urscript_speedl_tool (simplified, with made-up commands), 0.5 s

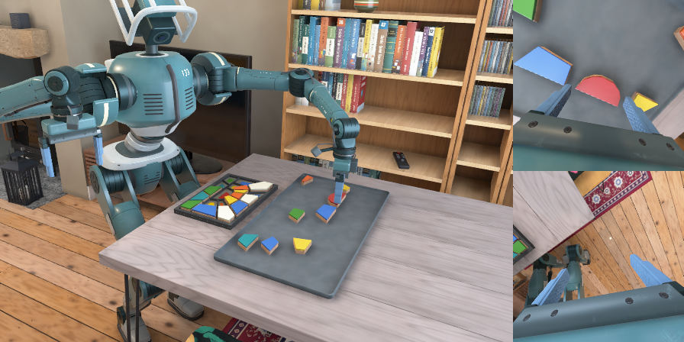R -438 413 982, 0 100 0, -74 0 -67, 110. L 272 581 1212, 0 100 1, 25 0 97, 95. Base. Camera 621, 1 39 92, 100 -2 0

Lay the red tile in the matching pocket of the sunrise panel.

right: speedl(in_tool([0.000, 0.000, 0.000, 0.00, 0.00, 0.00]), a=5)
right: rq_move(0)
left: speedl(in_tool([0.000, 0.000, 0.026, 0.00, 0.00, 0.00]), a=5)
left: rq_move(36)
set_base([0.000, 0.000, 0.000])
